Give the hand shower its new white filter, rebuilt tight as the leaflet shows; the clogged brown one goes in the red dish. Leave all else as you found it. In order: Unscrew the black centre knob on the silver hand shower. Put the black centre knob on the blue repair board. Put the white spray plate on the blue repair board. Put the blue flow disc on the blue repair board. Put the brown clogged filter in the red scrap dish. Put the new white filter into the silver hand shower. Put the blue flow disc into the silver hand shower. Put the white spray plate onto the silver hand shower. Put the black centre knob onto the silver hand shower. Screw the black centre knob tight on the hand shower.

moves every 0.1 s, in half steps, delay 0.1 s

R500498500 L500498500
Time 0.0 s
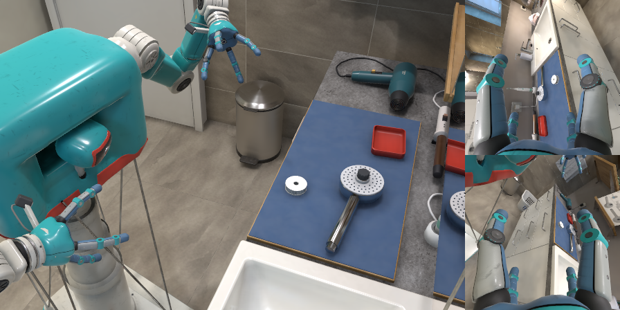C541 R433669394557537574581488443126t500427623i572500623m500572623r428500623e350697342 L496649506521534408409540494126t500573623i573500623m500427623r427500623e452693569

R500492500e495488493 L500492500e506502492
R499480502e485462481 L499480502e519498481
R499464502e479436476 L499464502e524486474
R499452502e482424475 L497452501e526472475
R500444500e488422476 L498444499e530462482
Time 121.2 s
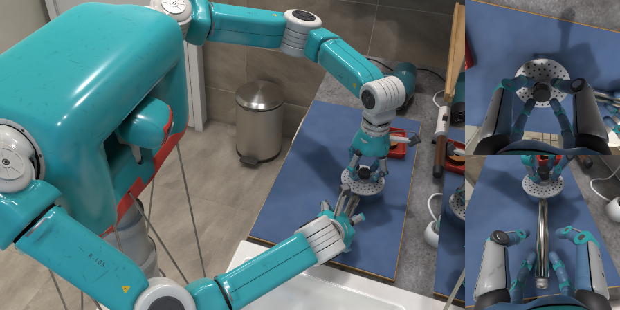C541 R554696412537564567540554426046t500464623i535500623m500524625r476500625e469661345 L574688448500600500562500422038t500526623i526500623m500474623r474500623e538631511

L497498501500382500500e497518496
L499496502500380500500
L499496502500380500500
L498496499500382500500
L498498499499382502500
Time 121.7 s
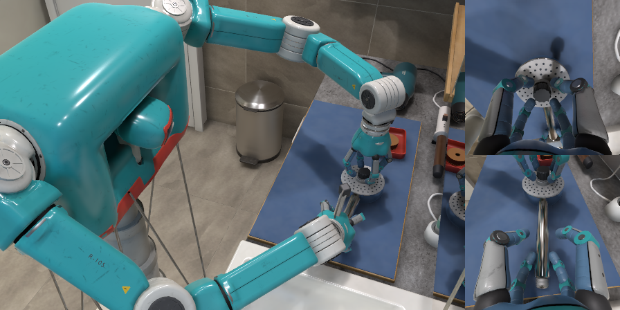C541 R554696412537564567540554426046t500464623i535500623m500524625r476500625e469661345 L574688448500600500598500520038t500526623i526500623m500474623r474500623e537634511

L497498501500380500500
L499498502500380500500
L497496501500380500500
L497496501500380500500
L497498501500390500500
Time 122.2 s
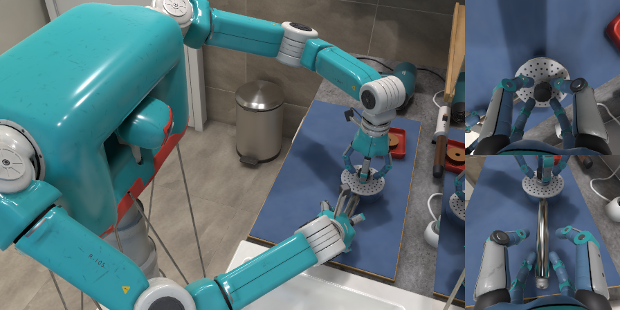C541 R554696412537564567540554426046t500464623i535500623m500524625r476500625e469661345 L573688448500600500525500597038t500526623i526500623m500474623r474500623e536638510

L497498501500430500500
L500496500500474500500
hold
hold
Lt500496500i495500500m500503500r505500500
L498498499t500488500i488500500m500511500r513500500
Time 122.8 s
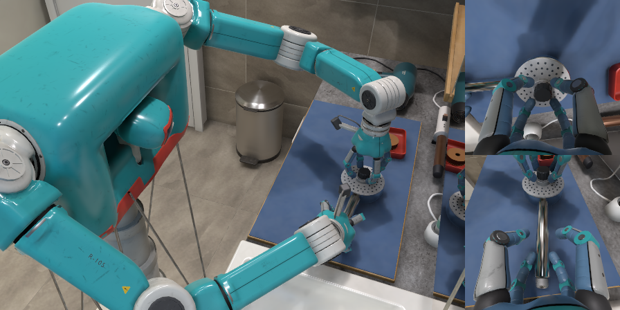C541 R554696412537564567540554426046t500464623i535500623m500524625r476500625e469661345 L574688448500600500484500599038t500526623i526500623m500474623r474500623e536640510

Lt500488500i487500500r513500500
Lt500494499i494500499m500510500r506500499
Lt500501499i499500499m500503500r502500499
Lt500489495i486500493m500512494r515500493
Lt500480490i474500485m500523486r527500485
L499498502500508500500t500474485i467500478m500530479r534500477
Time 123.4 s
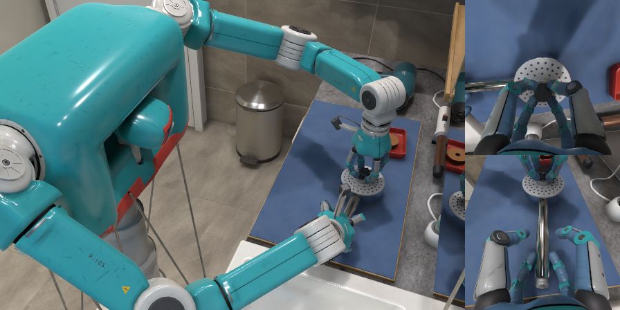C541 R554696412537564567540554426046t500464623i535500623m500524625r476500625e469661345 L574688448500600500484500599023t500519624i518500624m500482624r482500624e536640510

L498496499500548500500
L498496499500594500500
L498496499500616500500
L497496501500618500500
L498496499500618500500e501492503
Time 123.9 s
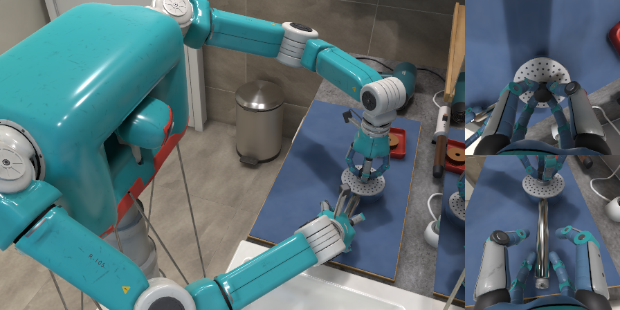C541 R554696412536565567540554426046t500464623i535500623m500524625r476500625e469661344 L574688448500600500540500592021t500517623i517500623m500483623r483500624e536637510

L498496499500620500500
L498496499500620500500
L497496501498620499500
L497496501498620499500
L498496499500620500500
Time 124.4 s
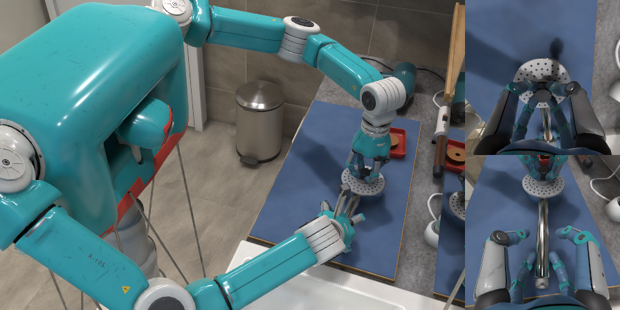C541 R554696412536565567540554426046t500464623i535500623m500524625r476500625e469661345 L574688448500600500600500506021t500517623i517500623m500483623r483500624e537634511

L498496499500620500500
L498496499500620500500
L498496499500620500500
L498496499500618500500
L497496501500618500500
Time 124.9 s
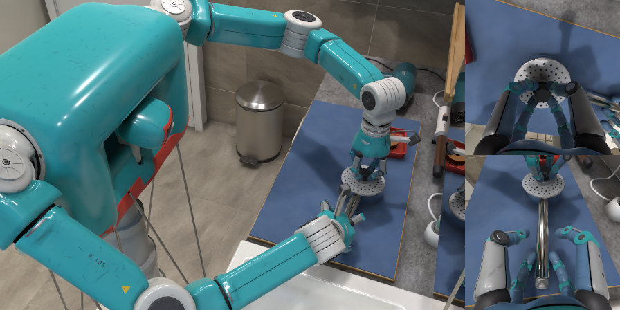C541 R554696412536565567540554426046t500464623i535500623m500524625r476500625e469661344 L574688448500600500549500413021t500517623i517500623m500483623r483500624e538631511

L497496501500620500500
L498496499500620500500
L498496499500620500500
L497496501500620500500
L497496501500620500500
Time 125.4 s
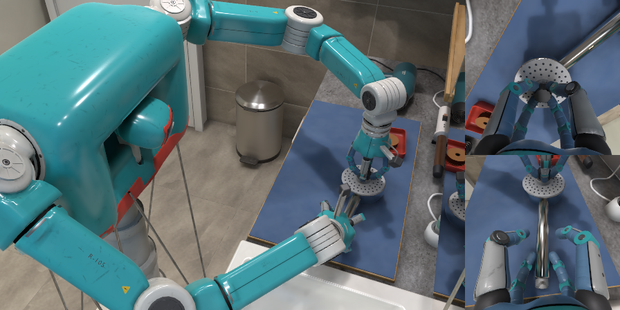C541 R554696412536565567540554426046t500464623i535500623m500524625r476500625e469661344 L574689448500600500445500417021t500517623i517500623m500483623r483500624e538628511

L498496499498620499500
L498496499500620500500
L497496501500620500500
L497496501500618500500t500477486i469501479r532501478
L497496501500618500500
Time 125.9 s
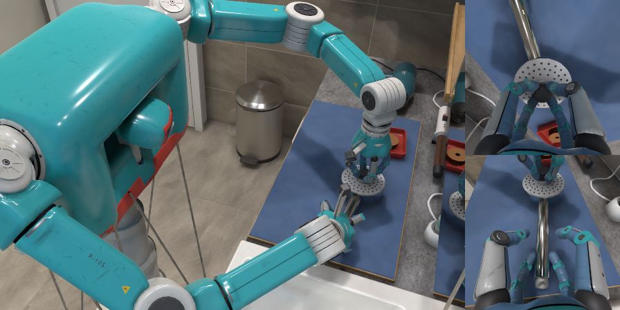C541 R554696412536565567540554426046t500464623i535500623m500524625r476500625e469661344 L574689448500600500401500512021t500517623i517500623m500483623r483500624e539626511

L498496499500612500500
L498496499500572500500
Li469501479m500529479r532501478
Li469501479r532501478
Li469501479r532501478
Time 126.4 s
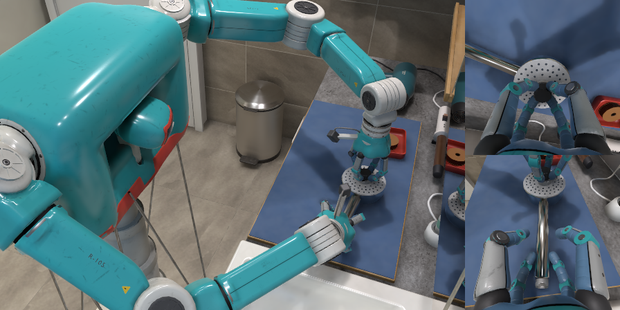C541 R554696412536565567540554426046t500464623i535500623m500524625r476500625e469661345 L574689448500600500436500577021t500517623i517500623m500483623r483500624e539625511

Lt500482491i475501486m500523486r526501485
Lt500494497i491500496m500509496r510500496
L497494501t500501500i501500500m500499500r499500500
Lt500502500i502500500m500498500r498500500
Lt500503500i503500500m500497500r497500500
Lt500503499i504500499m500496499r497500499
L497496501500492500500t500507499i507500500m500493500r492500499
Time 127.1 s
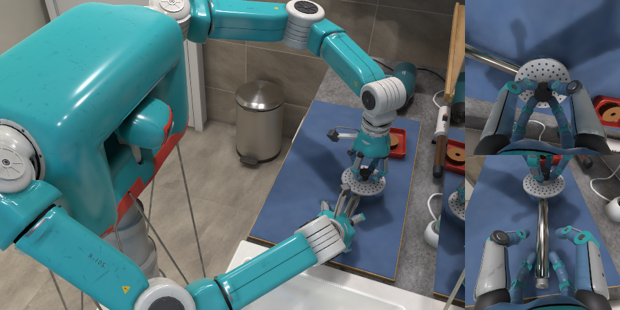C541 R554696412537564567540554426046t500464623i535500623m500524625r476500625e469661345 L574688448500600500436500577027t500521624i520500624m500480623r479500624e539625511

L499498502500454500500t500505500i506500500r494500499
L499498502500412500500t500503500r496500500
L497498501500390500500r499500500e497514501
L497498501500386500500
L499498502500386500500
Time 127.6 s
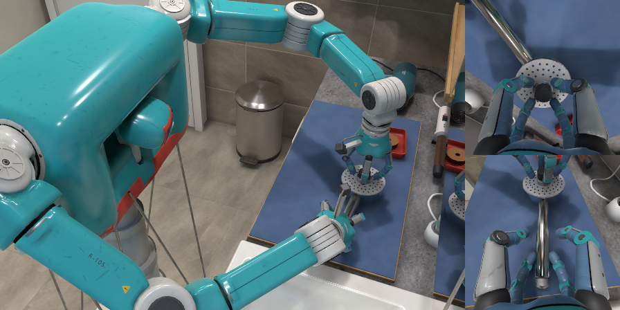C541 R554696412537564567540554426046t500464623i535500623m500524625r476500625e469661345 L573688447500600500403500522039t500526623i526500623m500474623r474500623e539626511

L499496502500386500500
L498496499500386500500
L498498499500386500500
L499498502500386500500
L497498501500386500500
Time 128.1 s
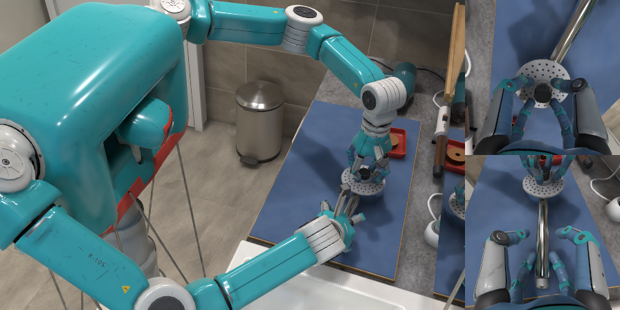C541 R554696412537564567540554426046t500464623i535500623m500524625r476500625e469661345 L574688447499600500433500426039t500526623i526500624m500474623r474500623e538628511

L497498501500386500500
L497496501500386500500
L497496501500386500500
L498496499500386500500
L500498500500386500500
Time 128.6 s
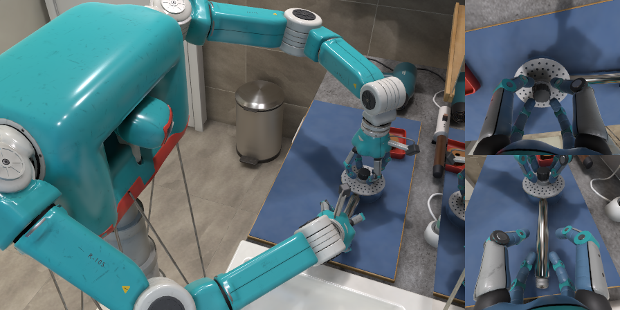C541 R554696412537564567540554426046t500464623i535500623m500524625r476500625e469661345 L574688448500600500531500405039t500526623i526500624m500474623r474500623e538630511

L499498502500386500500
L497498501502386501500
L497496501502386501500e497516496
L499496502500386500500
L497498501500386500500
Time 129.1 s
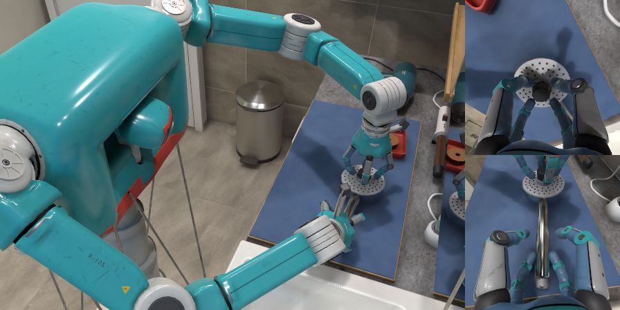C541 R554696412537564567540554426046t500464623i535500623m500524625r476500625e469661345 L574688448499600500598501481039t500526623i526500624m500474623r474500623e537633511

L498496499500386500500
L498496499500386500500
L497498501500386500500
L499498502500394500500
L499498502500434500500
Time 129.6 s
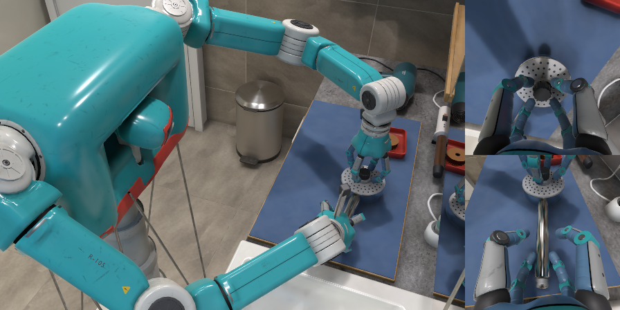C541 R554696412537564567540554426046t500464623i535500623m500524625r476500625e469661345 L574688448500600500565500576039t500526623i526500624m500474623r474500623e537636511

L497496501500476500500
hold
hold
Lt500496500i495500500m500504500r505500500
Lt500488500i487500500m500512500r513500500
Lt500488500m500512500
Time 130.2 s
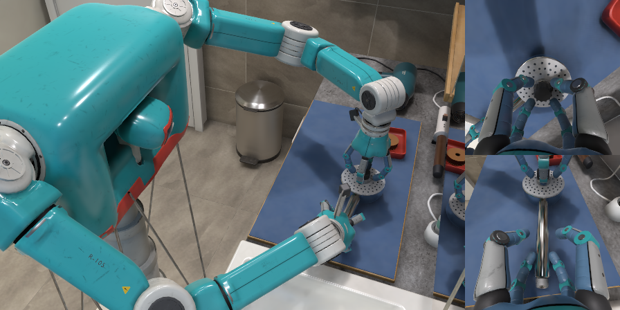C541 R554696412537564567540554426046t500464623i535500623m500524625r476500625e469661345 L573688448500600500549500587038t500525623i526500624m500474623r474500623e536637510

Lt500497499i494500498m500505498r505500498
Lt500491494i485500491m500513492r514500492
L498498499502500501500t500482488i473500481m500525483r526500482
Li475500483m500523485r524500484
L498494499500508500500t500484491i477500486m500520488r522500486
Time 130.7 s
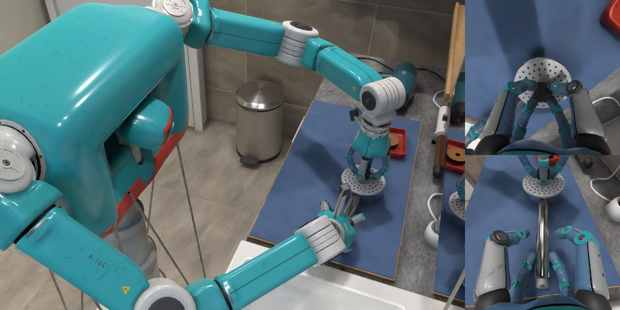C541 R554696412536564567540554426046t500464623i535500623m500524625r476500625e469661344 L574689448499600500549500587022t500518622i518500623m500483622r482500622e536637510

L498494499498546499500i478500487
L497494501498586499500m500520489r521500488
L497494501500606500500
L498496499500612500500
L498496499500612500500
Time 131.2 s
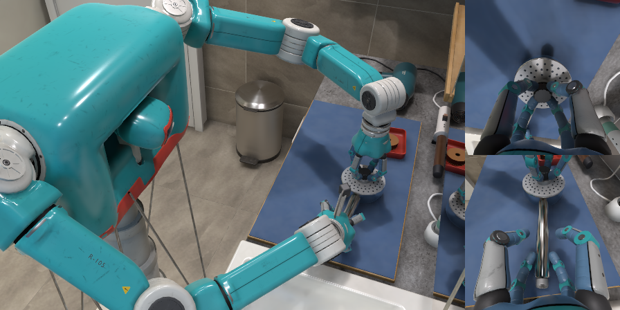C541 R554696412536564567540554426046t500464623i535500623m500524625r476500625e469661344 L574688448500600500587500550022t500518622i518500622m500483622r483500622e537635511

L497494501500612500500
L497494501498612499500
L498496499498610499500
L498496499500610500500
L498496499500612500500
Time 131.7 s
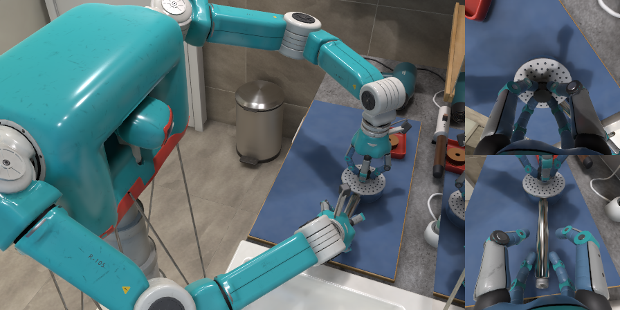C541 R554696412537565567540554426046t500464623i535500623m500524625r476500625e469661344 L574689448500600500587500451022t500518622i518500622m500483622r483500622e538632511

L497496501500612500500
L497498501500612500500
L498498499500612500500
L498498499500612500500
L496496500500612500500t500484490i476501485m500522487r523501486
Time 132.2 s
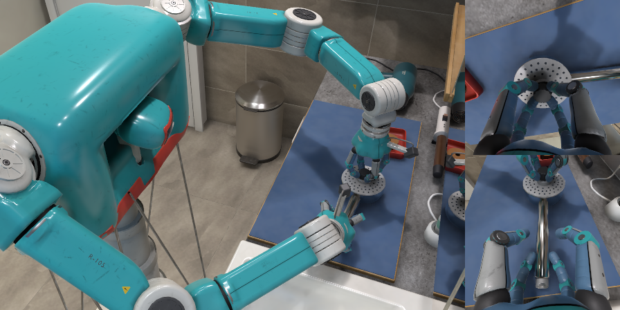C541 R554696412536565567540554426046t500464623i535500623m500524625r476500625e469661344 L574689448500600501503501400022t500518622i518500622m500483622r483500622e538629511

L496498500500612500500t500481488i473501482m500525484r526501483
L497498501499612502500t500479487i470501479m500527482r528501481
L498496499500612500500t500479487i469501478m500529480r529501480
L497496501500612500500i469501479r529501480
L496496500500606500500i469501479r529501480
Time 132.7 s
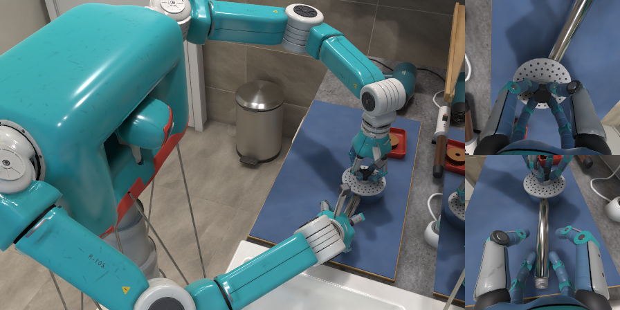C541 R554696412536565567540554426045t500464623i535500623m500523625r476500625e469661344 L574689447500600500416500446021t500517621i517500622m500482622r483500622e539627511

L495498502502568501500
L495498502502528501500
L497498501t500483489i468501477m500532478r526501481
L497498501
Rm500495498r506500498 Lt500488493i474500485m501526485r521500487
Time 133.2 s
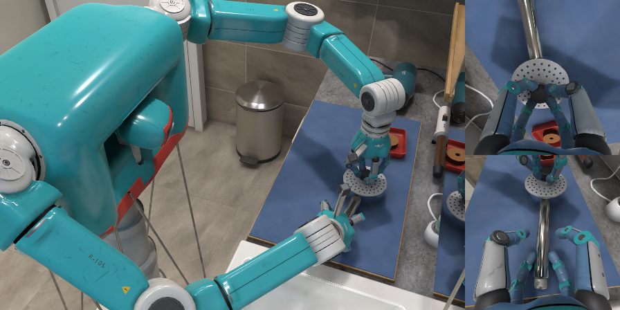C541 R553696412536564567540554426045t500464623i535500623m500523625r476500625e469661344 L574689448500600500400500492021t500514620i519500622m500480622r485500621e539626511

Rm500498499r502500499 Lt500496498i490500496m500510496r508500496
R500496500t500499500i501500500m500501500r499500500 L497496501t500501500i501500500m500499500r499500500
Rt500497500i503500500m500503500r498500500 Lt500502500i502500500m500498500r498500500
Rt500496500i504500500m500504500r497500500 Lt500503500i502500500m500498500r497500500
Rt500495500i505500500m500505500r496500500 Lt500504500i503500500m500497500r496500500
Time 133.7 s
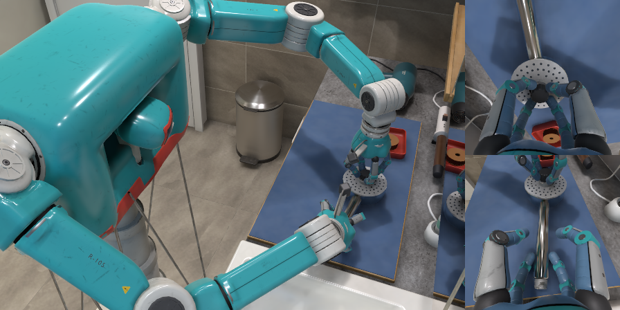C541 R554696412537564567540554426048t500463623i536500623m500524625r473500626e469661344 L574689448500600501400500493026t500516621i521500623m500477623r483500621e539626511

R497496501t500496500i505500500m500514499r487500498 L497492501t500514501i513500500m500488500r485500501
R497488501t500499500i502500500m500514499 L497476501498500499500t500522502i519500500m500481500r478500501
R497478501t500503500i498500500m500510499r492500498 L499458502497500496500t500520502m500485500r480500501
R497468501m500504499r497500499 L496440503491494486500e496478534
R495464497 L492430503483488476500i505500500e491478552
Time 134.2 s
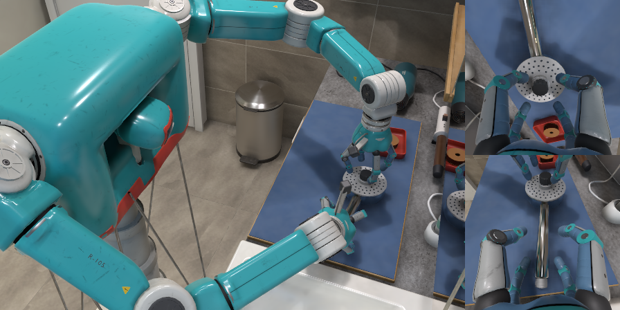C541 R554693412537564567540554426064t500461623i540500623m500538624r462500624e470660344 L574683447502600499400502493064t500538623i538500623m500461623r463500623e539624512

R491456495 L491430504478482468500t500502500
R486448493r501500500 L489436503474476468500m500499500
R479446493 L487446504471470469500
R475448496 L486454506468468470500
R469452500 L488458505470468471500
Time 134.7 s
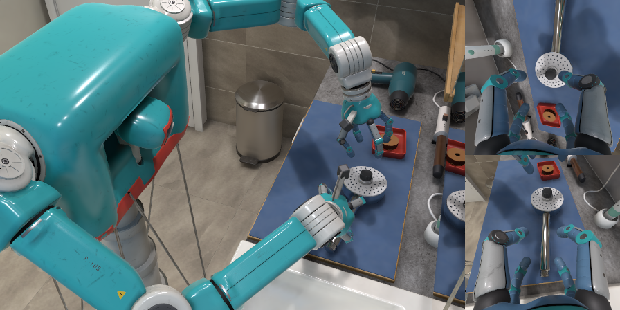C541 R550681410537564567540554426062t500462623i538500623m500538623r462500623e470657339 L572667448532593480409525468069t500541623i541500623m500459623r459500623e535619527

R462456503 L488462505472468472500
R460460504 L487468503473470475500
R460462504 L489474503477476479500
R463464506 L492480503482482486500
R470470505 L495486502488488492500
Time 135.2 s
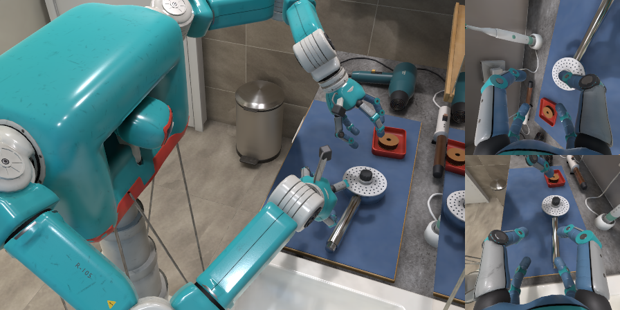C541 R541670411537564567540554426062t500462623i538500623m500538623r462500623e467656333 L570658449558576471427533440069t500541623i541500623m500459623r459500623e531619536

R482480504 L497492501496494495500
R493492501
hold
L499498502500500500500
hold
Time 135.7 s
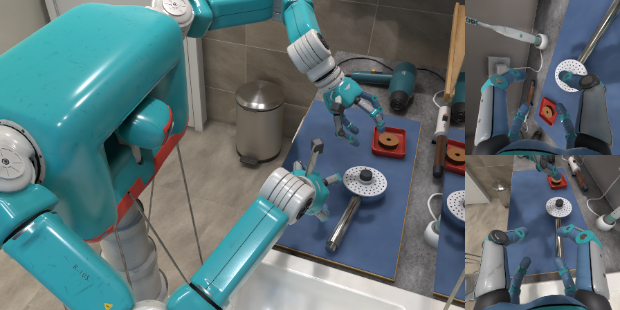C541 R538667412537564567540554426062t500462623i538500623m500538623r462500623e466656331 L570657449561573471431533435069t500541623i541500623m500459623r459500623e531620537

hold
hold
hold
hold
hold
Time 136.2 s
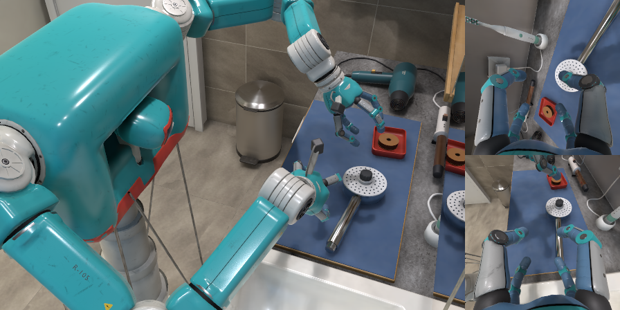C541 R538667412537564567540554426062t500462623i538500623m500538623r462500623e466656331 L570657449561573471431532435069t500541623i541500623m500459623r459500623e530620537

done
